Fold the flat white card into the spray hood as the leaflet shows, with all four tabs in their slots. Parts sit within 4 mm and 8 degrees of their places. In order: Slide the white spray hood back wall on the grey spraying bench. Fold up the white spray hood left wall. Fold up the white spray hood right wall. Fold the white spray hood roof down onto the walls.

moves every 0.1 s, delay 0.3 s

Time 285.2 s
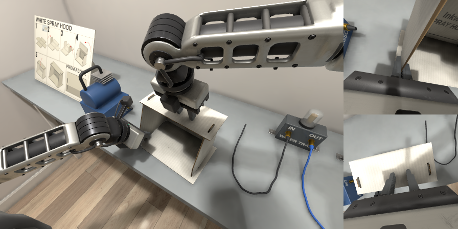C545 R509574322521593529580500440030e565512283 L478609334541575553579500439002e392574272 E518545

R500496500 L500501501499499501538
R499488499
R498481497 L500498500
R500478494 L495495493498500502500
R502478491500500500507 L489491486495500504500
R509482485 L482485479491499506500
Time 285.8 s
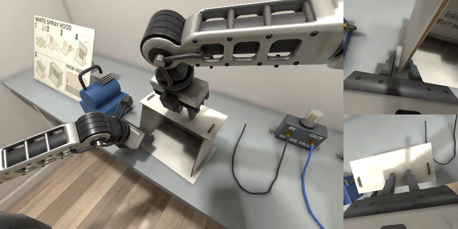C545 R509570322521593529580500440030e565510282 L478609334540575552580500440040e392574272 E518545

R516487478500500500506 L476481476489499508513
R523490474 L471480479488500509500
R526492471500500500507 L469481485488500509518
R527494470 L473484490490500507500
R527494470499501500507 L481488494493500505500
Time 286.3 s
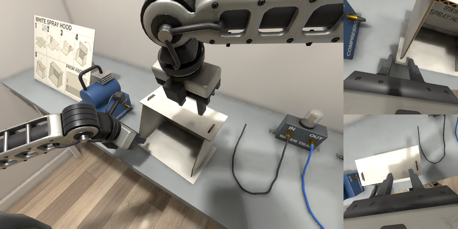C545 R513561313521593529580500440043e573504279 L469602325531585542580500440053e385561274 E518545

R526494471 L490494497
R524494473499500500503 L496498499499500501500
R520495478
R514497484
R507499492
